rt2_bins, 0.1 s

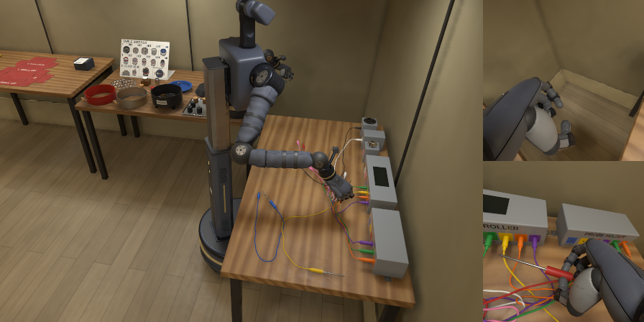R 262 -604 947, 22 19 -96, 53 -85 -5, 1, tips 18 34 106, 19 56 108, 6 45 63, -10 43 56, -22 42 51. L 441 350 1024, 14 -31 -94, -91 -42 0, 12, tips 17 -27 107, 17 -66 108, 6 -44 74, -10 -40 66, -21 -39 60. Base. Camera -518 -1590 2032, 25 76 -60, 95 -32 -1

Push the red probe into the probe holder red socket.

0 120 115 127 122 123 106 255 128 128 128 128 128 128 128 128 128 128 128 128 128 128 128 128 128 128 128 128 128 222 128 128 128 128 128 128 128 128 128 128 128 128 128 128 128 128 128 128
